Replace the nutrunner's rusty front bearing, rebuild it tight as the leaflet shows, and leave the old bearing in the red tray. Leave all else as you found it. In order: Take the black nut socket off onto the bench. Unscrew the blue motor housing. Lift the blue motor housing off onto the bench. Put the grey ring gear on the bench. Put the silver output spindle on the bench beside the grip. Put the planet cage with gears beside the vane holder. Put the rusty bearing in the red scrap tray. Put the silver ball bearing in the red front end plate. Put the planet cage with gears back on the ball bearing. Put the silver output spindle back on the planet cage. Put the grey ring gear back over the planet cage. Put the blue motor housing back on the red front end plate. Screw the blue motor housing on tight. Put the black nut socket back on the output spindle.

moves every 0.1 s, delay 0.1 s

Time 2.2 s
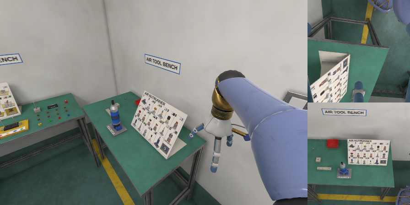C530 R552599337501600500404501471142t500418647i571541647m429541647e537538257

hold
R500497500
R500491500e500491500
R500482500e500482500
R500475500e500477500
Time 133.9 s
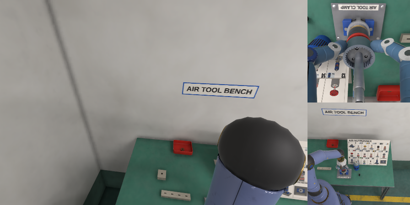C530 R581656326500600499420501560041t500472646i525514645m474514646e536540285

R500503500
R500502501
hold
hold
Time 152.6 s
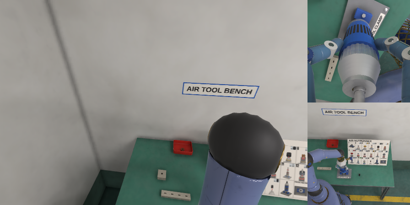C530 R581656327500600500473501404051t500466646i529517646m471517646e534540288

R501499500500496500500t500499500i501500500m499500500
R500499500500490500500t500499500i501500500m499501500
R500499500500472500500t500498500i502500500m499501500
R500500500500454500500t500498500i502500500m499501500
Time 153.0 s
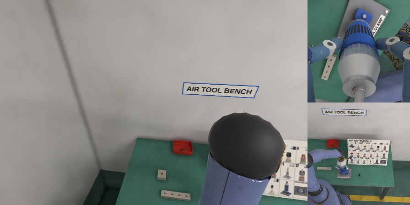C530 R581656327500600500483501401056t500464646i531519646m469517646e534540288

R500500500500445500500t500494500i505502500m496503500
R499500500500442500500m495504500
R499499500500442500500m496503500
R500499500500442500500
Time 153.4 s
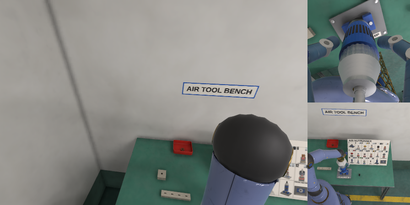C530 R581656328500600500558500419066t500459646i535520646m465520647e535540287

R500500499500443501500
R500501499500442501500
R500500500500443500500
R500500500500442500500
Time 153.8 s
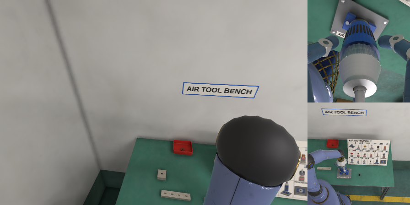C530 R581656327499600500599501488067t500458646i536521646m464521646e536540286

R500500500500442500500
R501500501500443500500
R501500501500442500500
R501500500500442500500
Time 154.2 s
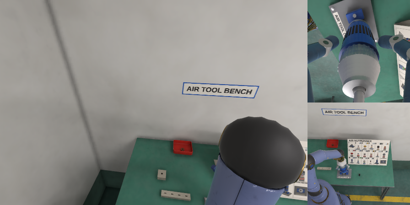C530 R581656327500600500575500566067t500458646i536521646m464521646e537540285

R500499500500443500500
R500499500500442500500
R500500500500443500500
R500500500500442500500
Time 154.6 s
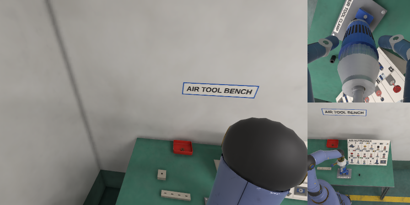C530 R581656327500600500502500600067t500458646i536521646m464521646e538540284

R500499500500442500500
R501499500500443500500
R501500500500442500500
R500500500500442500500
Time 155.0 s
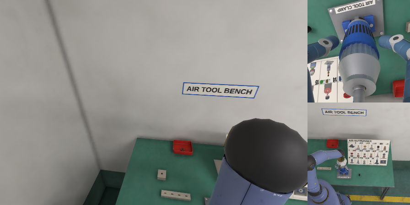C530 R582656327500600500427500569067t500458646i536521646m464521646e538540284

R499499500500443500500
R499499499500446499500
R500499499500466499500
R500499500500486500500
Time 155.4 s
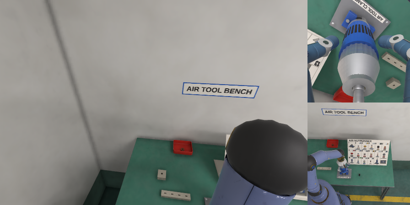C530 R581656327501600500400501498067t500458646i536521646m464521646e539540283

hold
hold
R500500500500501500500t500502500i498499500m502498500
R500501500500502500500t500508500i493496500m507496500
